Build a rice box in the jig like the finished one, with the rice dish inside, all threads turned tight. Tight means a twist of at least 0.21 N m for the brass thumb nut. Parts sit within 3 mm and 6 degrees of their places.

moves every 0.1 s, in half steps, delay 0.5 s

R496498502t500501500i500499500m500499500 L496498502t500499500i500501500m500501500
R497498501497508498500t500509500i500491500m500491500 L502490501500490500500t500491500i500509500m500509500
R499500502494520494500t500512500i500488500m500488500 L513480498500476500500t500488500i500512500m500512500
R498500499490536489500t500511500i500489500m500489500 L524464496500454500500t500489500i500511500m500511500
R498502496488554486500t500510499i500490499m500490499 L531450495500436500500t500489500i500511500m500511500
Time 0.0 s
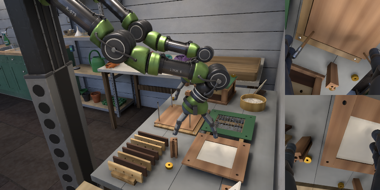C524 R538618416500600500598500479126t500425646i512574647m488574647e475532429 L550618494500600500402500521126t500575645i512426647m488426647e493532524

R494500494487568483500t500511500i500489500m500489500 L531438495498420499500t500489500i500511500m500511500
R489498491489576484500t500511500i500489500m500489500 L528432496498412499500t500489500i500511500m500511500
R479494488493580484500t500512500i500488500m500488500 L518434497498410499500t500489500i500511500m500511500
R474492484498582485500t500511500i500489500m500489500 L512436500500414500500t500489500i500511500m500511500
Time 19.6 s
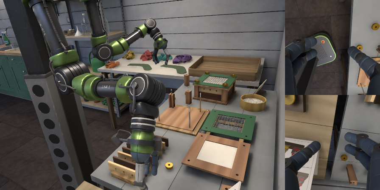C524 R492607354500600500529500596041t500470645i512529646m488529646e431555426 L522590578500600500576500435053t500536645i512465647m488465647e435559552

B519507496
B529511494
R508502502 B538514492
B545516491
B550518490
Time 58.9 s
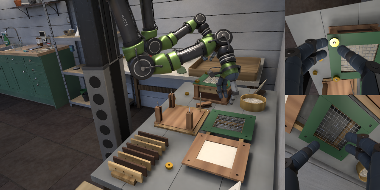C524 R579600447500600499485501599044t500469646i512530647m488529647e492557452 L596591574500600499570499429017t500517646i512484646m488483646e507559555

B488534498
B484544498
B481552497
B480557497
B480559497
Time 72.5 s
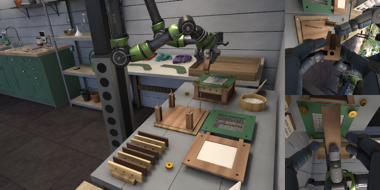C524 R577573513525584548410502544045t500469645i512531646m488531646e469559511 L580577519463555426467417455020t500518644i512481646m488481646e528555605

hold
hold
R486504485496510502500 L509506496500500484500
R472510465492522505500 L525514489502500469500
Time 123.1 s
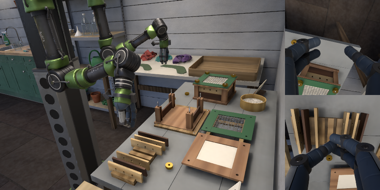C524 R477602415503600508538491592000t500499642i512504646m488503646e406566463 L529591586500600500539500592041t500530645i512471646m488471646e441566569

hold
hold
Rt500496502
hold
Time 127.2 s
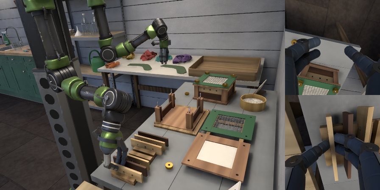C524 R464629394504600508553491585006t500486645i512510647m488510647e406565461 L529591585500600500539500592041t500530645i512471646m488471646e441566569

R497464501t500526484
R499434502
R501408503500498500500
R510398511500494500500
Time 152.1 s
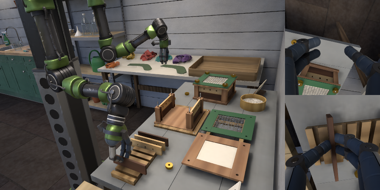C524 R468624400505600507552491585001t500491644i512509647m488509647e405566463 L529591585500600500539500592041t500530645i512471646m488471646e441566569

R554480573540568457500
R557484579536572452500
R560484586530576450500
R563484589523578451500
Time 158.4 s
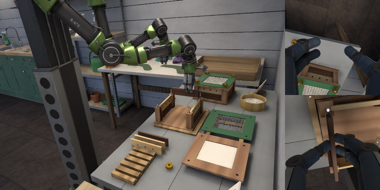C524 R551607497494599486447485416001t500491644i512509646m488509646e459547475 L529591586500600500539500592041t500530645i512471646m488471646e441566569

hold
R498500499502500501500
R498502499502502504500
R499504497504502505500
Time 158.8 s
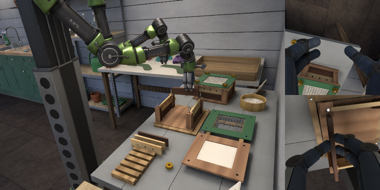C524 R551606497497599485447485416001t500491644i512509646m488509646e458547475 L529591586500600500539500592041t500530645i512471646m488471646e441566569

R499504497506502506500
R499506497506500506500
R498506499
R497508498
R497508498
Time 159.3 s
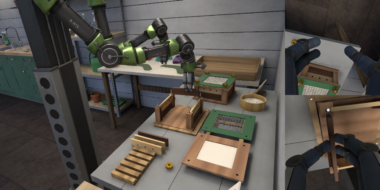C524 R551607497496599486447485416001t500491644i512509646m488509646e459547475 L529591586500600500539500592041t500530645i512471646m488471646e441566569

R497508498
R496508500
R497506501
hold
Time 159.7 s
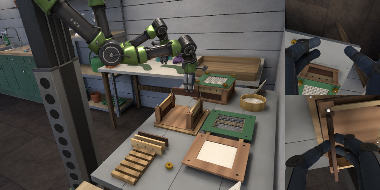C524 R551608497492599488447486416001t500491644i512509646m488509646e460546474 L529591586500600500539500592041t500530645i512471646m488471646e441566569

R498500499
hold
hold
R497512498
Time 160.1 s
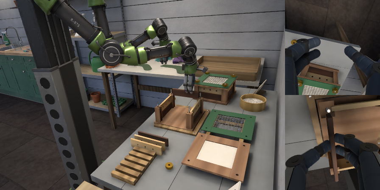C524 R551610497493599488447486416001t500491644i512509646m488509646e460546474 L529591586500600500539500592041t500530645i512471646m488471646e441566569

R497530498
R497546498
R497556498
R497560498
R497560498
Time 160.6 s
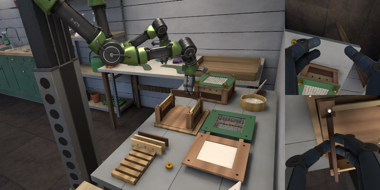C524 R551610497493599488447486416001t500491644i512509646m488509646e460545474 L529591586500600500539500592041t500530645i512471646m488471646e441566569

R498552499
R497544498
R498526499
R497512498
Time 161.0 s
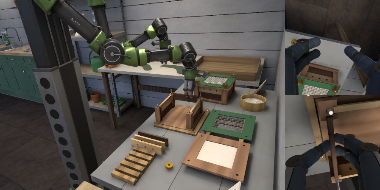C524 R551618497492599488447486416001t500491644i512509646m488509646e462544474 L529591586500600500539500592041t500530645i512471646m488471646e441566569

hold
hold
hold
Rt500520490i500479490m500480490
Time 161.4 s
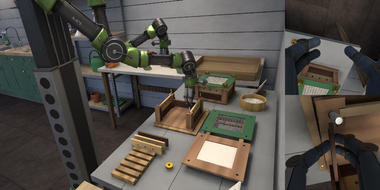C524 R551627497492599488447486416001t500491644i512509646m488509646e465542475 L529591586500600500539500592041t500530645i512471646m488471646e441566569

Rt500507497i500493497m500493497
R498498499t500499500i500501500m500501500
Rt500498500i500502500m500502500
Rt500497500i500503500m500503500
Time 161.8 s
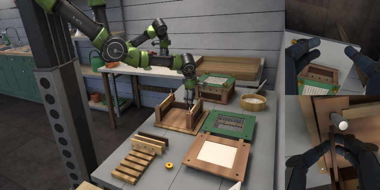C524 R551628497493599488447486416001t500491644i512509646m488509646e465542475 L529591586500600500539500592041t500530645i512471646m488471646e441566569

Rt500497500i500503500m500503500
hold
Rt500498500i500503500m500503500
Rt500498500
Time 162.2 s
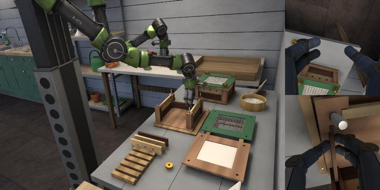C524 R551628497493599488447486416006t500488645i512511647m488511647e465542475 L529591586500600500539500592041t500530645i512471646m488471646e441566569

hold
hold
hold
R496494500
R497474501
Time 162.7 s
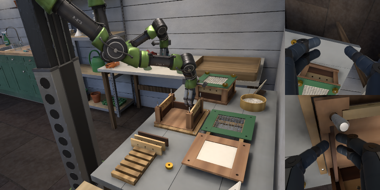C524 R551628497492599488447486416014t500484645i512515647m488515647e465542475 L529591586500600500539500592041t500530645i512471646m488471646e441566569

R497448501
R498412499
R497384498
R495364497
R494356494
R486358485
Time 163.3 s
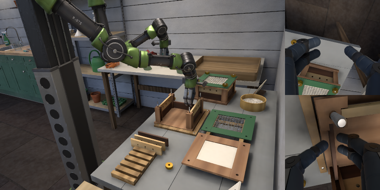C524 R551625497493599488447486416014t500484645i512515647m488515647e463543475 L529591586500600500539500592041t500530645i512471646m488471646e441566569

R479368473500500500500
R468394457
R457426444
R445466425
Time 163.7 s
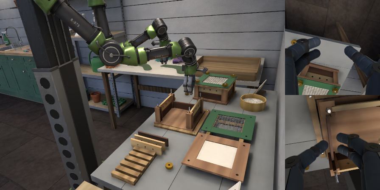C524 R551604497493599489447487416014t500484645i512515647m488515647e460546474 L529591586500600500539500592041t500530645i512471646m488471646e441566569

R434496409502500501500
R426528399503500499500
R421550394
R421566391
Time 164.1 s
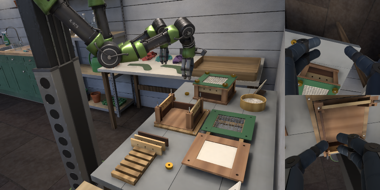C524 R546585491494599489447487416014t500484645i512515647m488515647e457548471 L529591586500600500539500592041t500530645i512471646m488471646e441566569

R421570391501500498500
R421572391
R421572394503500499500
R421574394
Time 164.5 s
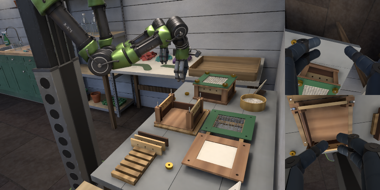C524 R535587475494599490447488416014t500484645i512515647m488515647e446555465 L529591586500600500539500592041t500530645i512471646m488471646e441566569

R423574395
R424570398501500498500
R429566405
R440554422
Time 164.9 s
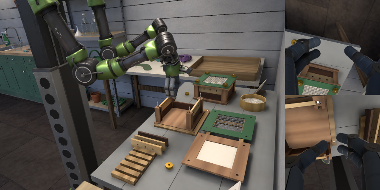C524 R522600457495599491447490416014t500484645i512515647m488515647e432561460 L529591586500600500539500592041t500530645i512471646m488471646e441566569

R455542440500500500500
R472524465
hold
hold
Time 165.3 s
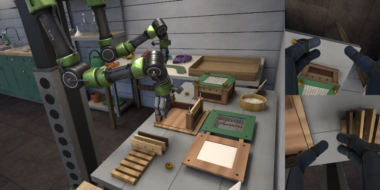C524 R509612439496600492447491416014t500484645i512515647m488515647e421564458 L529591585500600500539500592041t500530645i512471646m488471646e441566569

hold
hold
hold
hold
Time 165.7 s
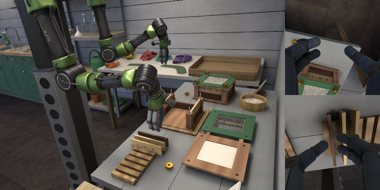C524 R503618431496600493447492416014t500484645i512515647m488515647e418564457 L529591585500600500539500592041t500530645i512471646m488471646e441566569

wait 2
R498514503500498500500
R498528503
R495544504
R496548502
R496546502
R496538502501500498500
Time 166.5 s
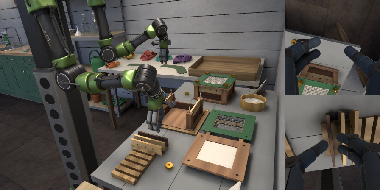C524 R503618431496600493447491416014t500484645i512515647m488515647e418564457 L529591585500600500539500592041t500530645i512471646m488471646e441566569

R497522501
R497510501
hold
hold
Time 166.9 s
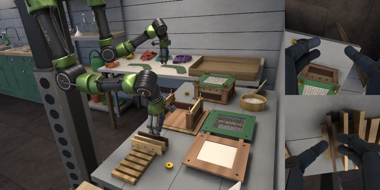C524 R503625432495600493448491415014t500484645i512515647m488515647e418564457 L529591585500600500539500592041t500530645i512471646m488471646e441566569

hold
Rt500503501i500495500m500496500
Rt500504501m500495500
Rt500504500i500494500m500495500
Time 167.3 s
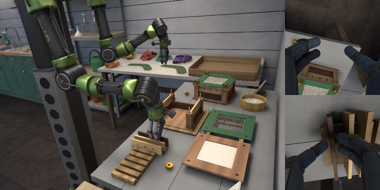C524 R503629432496600493448492415014t500484645i512515647m488515647e418564457 L529591585500600500539500592041t500530645i512471646m488471646e441566569

Rt500506500i500494500m500495500
Rt500503500i500494500m500495500
Rt500502499i500498499m500499499
Rt500513493i500490494m500490495
